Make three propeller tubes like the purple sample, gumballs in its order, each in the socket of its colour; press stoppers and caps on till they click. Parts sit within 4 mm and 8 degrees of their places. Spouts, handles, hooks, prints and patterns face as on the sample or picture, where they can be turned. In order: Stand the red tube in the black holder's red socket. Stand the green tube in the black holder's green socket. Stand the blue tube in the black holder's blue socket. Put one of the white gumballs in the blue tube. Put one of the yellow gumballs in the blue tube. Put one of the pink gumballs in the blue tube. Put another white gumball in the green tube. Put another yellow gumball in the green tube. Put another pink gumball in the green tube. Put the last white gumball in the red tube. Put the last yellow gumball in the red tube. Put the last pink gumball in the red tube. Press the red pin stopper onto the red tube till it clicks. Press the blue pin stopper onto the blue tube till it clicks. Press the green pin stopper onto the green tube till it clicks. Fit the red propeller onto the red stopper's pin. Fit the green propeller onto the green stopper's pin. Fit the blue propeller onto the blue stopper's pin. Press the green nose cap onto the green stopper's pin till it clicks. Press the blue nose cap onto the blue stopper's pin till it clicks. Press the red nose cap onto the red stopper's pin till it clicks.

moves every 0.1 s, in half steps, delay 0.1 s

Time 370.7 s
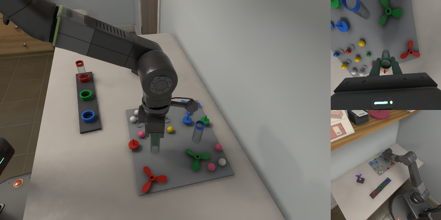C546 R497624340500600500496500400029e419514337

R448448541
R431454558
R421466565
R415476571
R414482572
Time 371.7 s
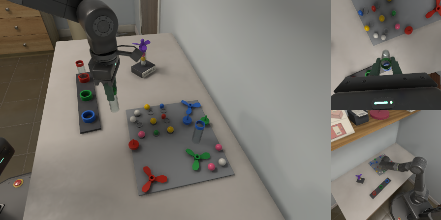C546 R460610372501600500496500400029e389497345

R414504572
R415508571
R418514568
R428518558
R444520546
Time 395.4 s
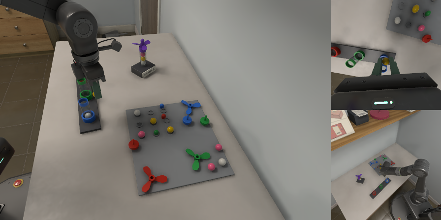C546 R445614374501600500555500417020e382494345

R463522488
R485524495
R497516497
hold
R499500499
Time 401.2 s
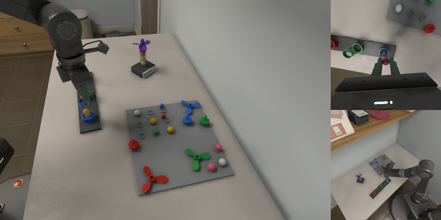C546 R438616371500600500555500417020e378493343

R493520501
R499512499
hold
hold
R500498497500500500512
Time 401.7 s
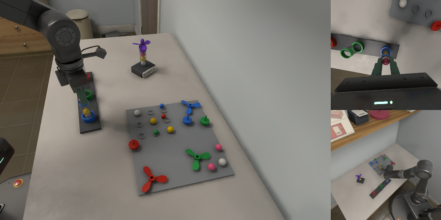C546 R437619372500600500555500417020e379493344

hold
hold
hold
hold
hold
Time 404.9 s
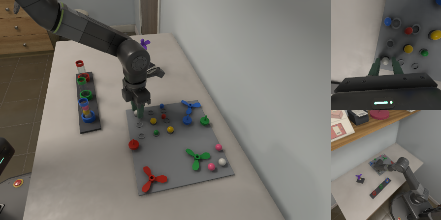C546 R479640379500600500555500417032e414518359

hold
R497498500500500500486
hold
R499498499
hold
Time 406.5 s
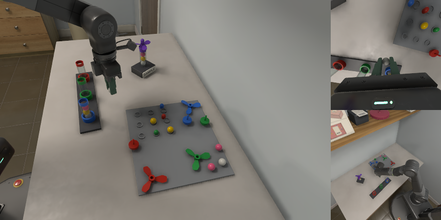C546 R454620389500600500555500417020e391502356

R406472532
R413482531
R430500526
R450516517
R474524508
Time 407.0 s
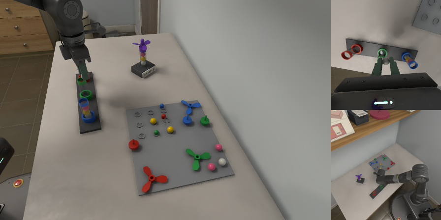C546 R431614398500600500555500417020e376495354

R493522501
hold
R500502497
hold
hold
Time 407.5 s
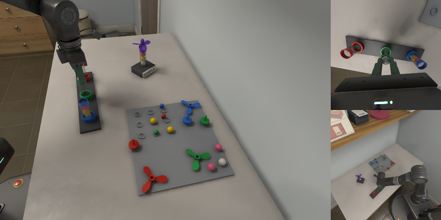C546 R428619399500600500555500417020e376496356

R500498497500500500512
hold
hold
R500500500
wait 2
R499498499
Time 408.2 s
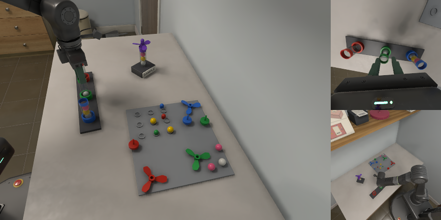C546 R428619399500600500555500417032e376496356

R501488496
R510476493
R534476484
R560484473
R580498462
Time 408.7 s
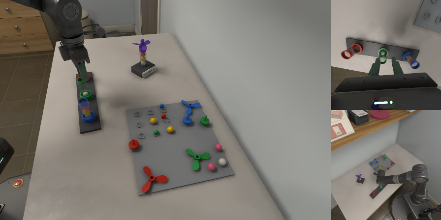C546 R433615397500600500555500417032e377496354

R591506456
R596514455
R597518457
R594522457
R593524455
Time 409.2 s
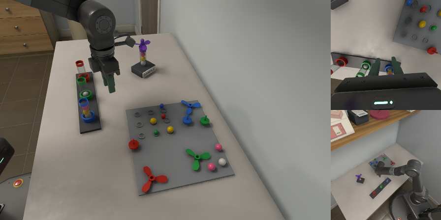C546 R458618386499600500555500417032e391501354

R591528456
R591532456
R588534459
R584536461
R569536467
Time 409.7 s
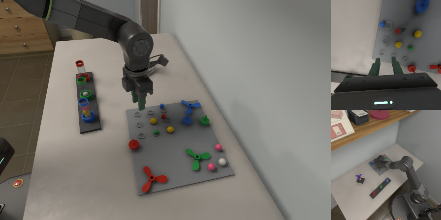C546 R486628374499600500555500417032e414515353

R553534474
R531526484
R516518490
R504508496
R500502497
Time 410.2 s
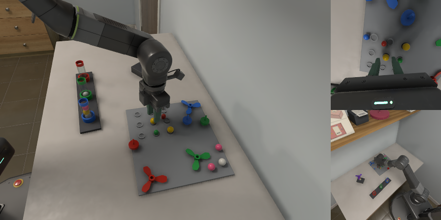C546 R494634370499600500555500417032e421522353

R499498499501500499500
hold
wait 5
R496498499
hold
hold
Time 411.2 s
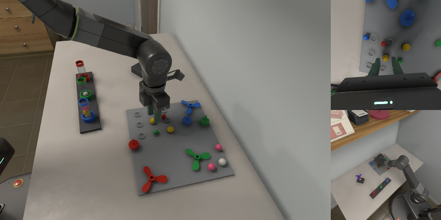C546 R494635370500600500555500417032e421522353

hold
R499508499
R499518499
R499522499
R499518499
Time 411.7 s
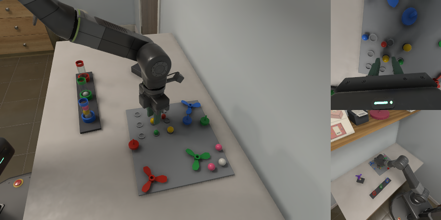C546 R494638370500600500555500417032e422523353

R499512499
R499506499
hold
hold
R499498499500500500486
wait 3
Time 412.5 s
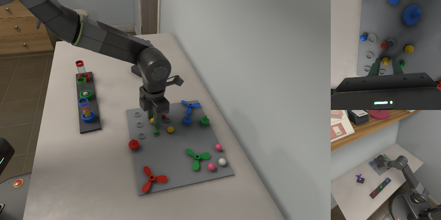C546 R494640370500600500555500417032e423524354

hold
R499498499500500500496
R496490499
R494478500
R477462508
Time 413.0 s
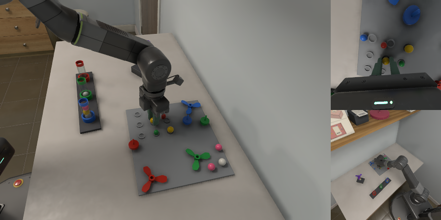C546 R494638370500600500555500417020e422523354

R450448520
R426444530
R413448537
R407452539
R404456539
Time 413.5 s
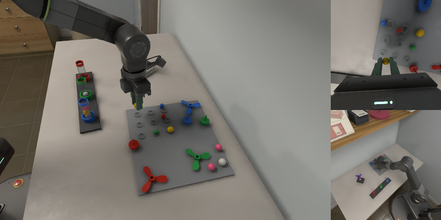C546 R475625378500600500555500417020e405509354

R403460541
R402464542
R402468542
R400470541
R400476541
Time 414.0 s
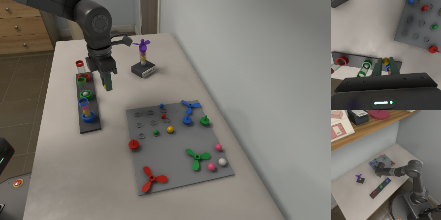C546 R448616390500600500555500417020e386499354

R402482542
R414496535
R432510527
R457520516
R481524507
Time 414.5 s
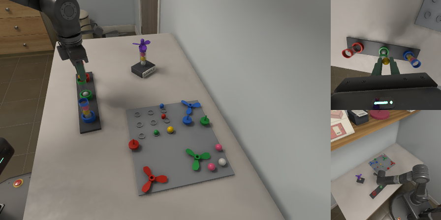C546 R429616398500600500555500417020e376495354

R497518500500500500500
hold
R500500497
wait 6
R501500499500500500512
hold
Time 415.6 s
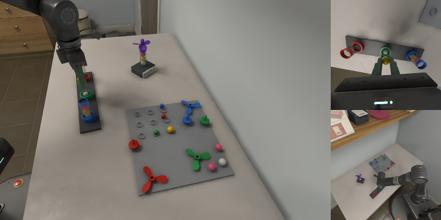C546 R428619399500600500555500417020e376496356

hold
hold
hold
hold
R500492497
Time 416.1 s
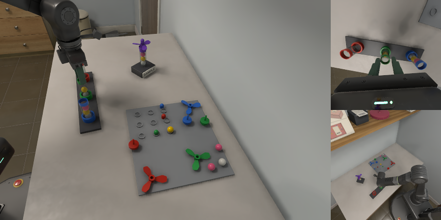C546 R428619399500600500555500417032e376496356

R503482494
R520476483
R549480467
R572488450
R583496442
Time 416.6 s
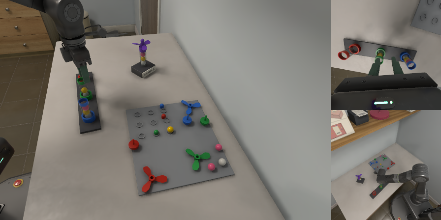C546 R435615394500600500555500417032e377496353

R587500441500498500500
R587502441500496500500
R587506441
R589508439500496497500
R589508439500494497500
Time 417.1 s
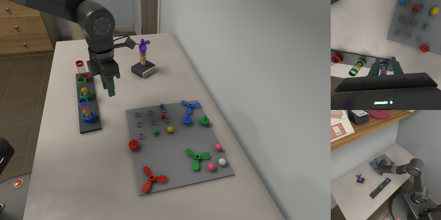C546 R459616378499600500557501418032e391499350

R586508439500492500500
R586510439500492500500
R587512441499492499500
R586512442499492499500
R585514441500492497500
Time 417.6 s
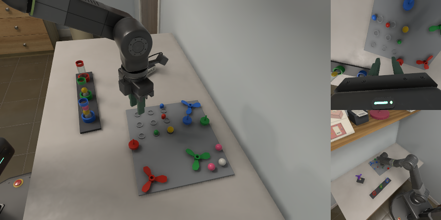C546 R486619361499600500563500423032e410510346

R585514441501492499500
R585514441500492500500
R586516442499492499500
R586518442500490497500
R586518442501492499500
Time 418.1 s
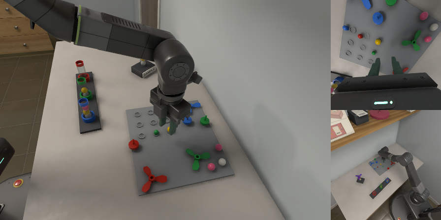C546 R508623347500600500569500427032e424520341

R585520441500492500500
R583522442499494499500
R582524444499494499500
R573526449
R560526459501496499500
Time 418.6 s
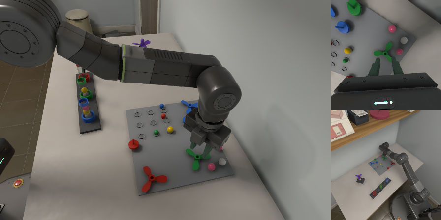C546 R533630330499600500574500432032e444546333

R543522470500496497500
R524516482
R511510492
hold
hold
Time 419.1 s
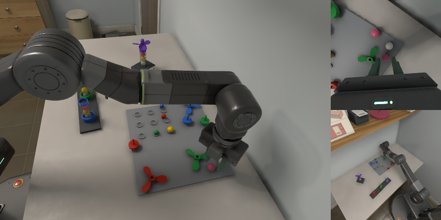C546 R540635326500600500575500434032e449556331

hold
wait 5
R499508501
R499518501
R497522500
R497518500
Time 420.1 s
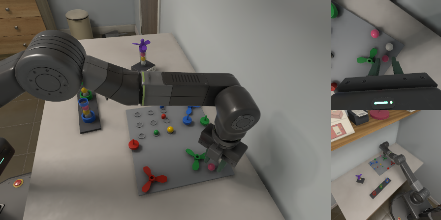C546 R540637326500600500575500434032e449558331

R497512500
R497506500
hold
hold
R499498499500500500486
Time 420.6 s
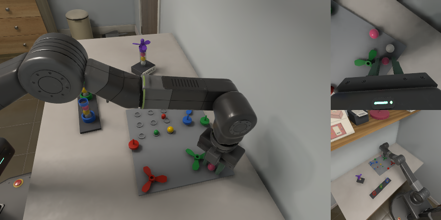C546 R539640326500600500575500434032e449558331

hold
hold
hold
R497496500500500500496
R494486503
R487474507
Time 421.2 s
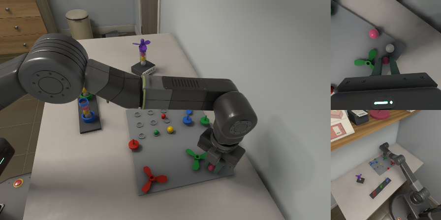C546 R539640326500600500575500434020e449558331

R463462522
R438460537
R421460551
R413466556
R411468558
